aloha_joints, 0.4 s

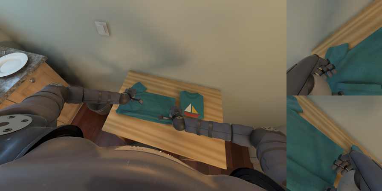R joints 42 36 -104 100 -7 -65 105, 419 -125 815, 7 0 -100, 100 0 7, 42, tips 15 18 124, 21 75 126, 4 75 126, -13 76 122, -28 78 110. L joints 43 40 -95 91 -1 -51 95, 493 179 816, 7 0 -100, -100 0 -7, 42, tips 15 -18 125, 21 -75 125, 4 -76 125, -12 -76 121, -27 -78 109. Torso joints 871. Camera 115 14 1564, 48 11 -87, 22 -98 0
[0.758, 0.693, -1.665, 1.583, -0.025, -0.891, 1.657, 0.44, 0.015, -0.018, 0.125, 0.021, -0.075, 0.125, 0.004, -0.076, 0.125, -0.012, -0.076, 0.121, -0.027, -0.078, 0.109, 0.738, 0.624, -1.809, 1.740, -0.131, -1.130, 1.826, 0.44, 0.015, 0.018, 0.124, 0.021, 0.075, 0.126, 0.004, 0.075, 0.126, -0.013, 0.076, 0.122, -0.028, 0.078, 0.110, 0.871]

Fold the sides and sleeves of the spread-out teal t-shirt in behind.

[0.752, 0.661, -1.666, 1.516, 0.012, -0.853, 1.636, 0.44, 0.015, -0.018, 0.125, 0.021, -0.075, 0.125, 0.004, -0.076, 0.125, -0.012, -0.076, 0.121, -0.028, -0.078, 0.109, 0.728, 0.603, -1.804, 1.685, -0.099, -1.092, 1.812, 0.44, 0.015, 0.018, 0.125, 0.021, 0.075, 0.126, 0.004, 0.076, 0.125, -0.013, 0.076, 0.122, -0.028, 0.077, 0.109, 0.871]
